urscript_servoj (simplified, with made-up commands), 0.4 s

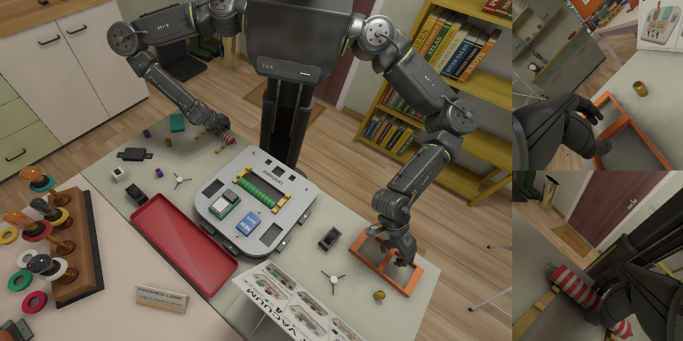R joints 62 70 -122 130 82 -56 -102, 144 -236 24, 0 0 -100, -91 41 0, 26, tips 13 18 105, 20 57 105, 6 57 106, -9 33 56, -18 33 50. L joints 42 62 -66 95 29 -78 103, 497 426 60, 0 0 -100, -48 -88 0, 32, tips 13 -17 104, 20 -61 105, 5 -61 105, -8 -34 56, -18 -33 50. Torso joints 813. Base. Camera 835 73 813, -56 -12 -82, -26 96 4
right: servoj([1.0778, 1.2177, -2.1296, 2.2637, 1.4382, -0.9785, -1.7731])
right: rq_move(172)
right: set_thumb([0.013, 0.018, 0.105])
right: set_index([0.020, 0.057, 0.105])
right: set_middle([0.006, 0.057, 0.106])
right: set_ring([-0.009, 0.033, 0.056])
right: set_little([-0.018, 0.033, 0.050])
left: servoj([0.7303, 1.0818, -1.1543, 1.6545, 0.5024, -1.3563, 1.7966])
left: rq_move(155)
left: set_thumb([0.013, -0.017, 0.104])
left: set_index([0.020, -0.061, 0.105])
left: set_middle([0.005, -0.061, 0.105])
left: set_ring([-0.008, -0.034, 0.056])
left: set_little([-0.018, -0.033, 0.050])
set_torso([0.813])
set_base([0.000, 0.000, 0.0000])

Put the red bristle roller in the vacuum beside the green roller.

right: servoj([1.0795, 1.2199, -2.1295, 2.2672, 1.4382, -0.9800, -1.7719])
right: rq_move(225)
right: set_thumb([0.014, 0.030, 0.103])
right: set_index([0.019, 0.052, 0.105])
right: set_middle([0.005, 0.052, 0.104])
right: set_ring([-0.009, 0.033, 0.054])
right: set_little([-0.018, 0.033, 0.049])
left: rq_move(154)
left: set_thumb([0.013, -0.016, 0.104])
